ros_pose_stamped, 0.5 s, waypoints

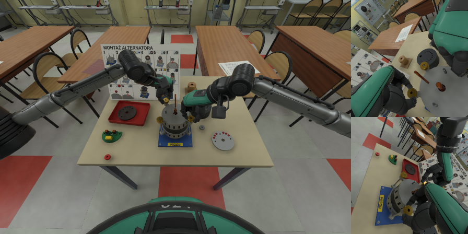R 397 -58 991, 1 0 -100, 47 88 0, 9, tips 15 30 124, 15 63 125, 7 44 64, -10 41 57, -21 41 52. L 500 41 989, -1 0 -100, -78 62 0, 8, tips 14 -31 124, 16 -64 125, 6 -44 66, -10 -41 58, -21 -40 53. Base. Head 0 48. Camera 104 0 1364, 62 0 -78, 0 -100 0
right_pose: {position: {x: 0.3971, y: -0.0582, z: 0.9909}, orientation: {x: 0.244, y: 0.970, z: 0.000, w: 0.003}}
right_gripper: {position: 0.0089}
right_thumb: {thumb_x: 0.0153, thumb_y: 0.0299, thumb_z: 0.1242}
right_index: {index_x: 0.0155, index_y: 0.0635, index_z: 0.1254}
right_middle: {middle_x: 0.0066, middle_y: 0.0442, middle_z: 0.0637}
right_ring: {ring_x: -0.0096, ring_y: 0.0410, ring_z: 0.0568}
right_little: {little_x: -0.0215, little_y: 0.0412, little_z: 0.0517}
left_pose: {position: {x: 0.4996, y: 0.0410, z: 0.9894}, orientation: {x: 0.434, y: -0.901, z: 0.000, w: 0.005}}
left_gripper: {position: 0.0082}
left_thumb: {thumb_x: 0.0138, thumb_y: -0.0307, thumb_z: 0.1238}
left_index: {index_x: 0.0163, index_y: -0.0636, index_z: 0.1252}
left_middle: {middle_x: 0.0062, middle_y: -0.0441, middle_z: 0.0655}
left_ring: {ring_x: -0.0097, ring_y: -0.0407, ring_z: 0.0577}
left_little: {little_x: -0.0214, little_y: -0.0402, little_z: 0.0526}
base: {forward: 0.0000, left: 0.0000, turn_left: 0.000}
head: {pan: -0.002, tilt: 0.837}

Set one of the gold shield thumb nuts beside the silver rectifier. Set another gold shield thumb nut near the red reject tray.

right_pose: {position: {x: 0.3969, y: -0.0582, z: 0.9927}, orientation: {x: 0.215, y: 0.977, z: 0.000, w: 0.004}}
right_gripper: {position: 0.0000}
right_thumb: {thumb_x: 0.0172, thumb_y: 0.0450, thumb_z: 0.1200}
right_index: {index_x: 0.0178, index_y: 0.0482, index_z: 0.1205}
right_middle: {middle_x: 0.0066, middle_y: 0.0451, middle_z: 0.0631}
right_ring: {ring_x: -0.0103, ring_y: 0.0426, ring_z: 0.0559}
right_little: {little_x: -0.0211, little_y: 0.0413, little_z: 0.0516}
left_pose: {position: {x: 0.4999, y: 0.0409, z: 0.9933}, orientation: {x: 0.463, y: -0.886, z: -0.001, w: 0.003}}
left_gripper: {position: 0.0000}
left_thumb: {thumb_x: 0.0168, thumb_y: -0.0457, thumb_z: 0.1191}
left_index: {index_x: 0.0183, index_y: -0.0474, index_z: 0.1194}
left_middle: {middle_x: 0.0062, middle_y: -0.0445, middle_z: 0.0628}
left_ring: {ring_x: -0.0102, ring_y: -0.0416, ring_z: 0.0563}
left_little: {little_x: -0.0212, little_y: -0.0407, little_z: 0.0516}
base: {forward: -0.0001, left: -0.0003, turn_left: 0.000}
head: {pan: 0.002, tilt: 0.837}
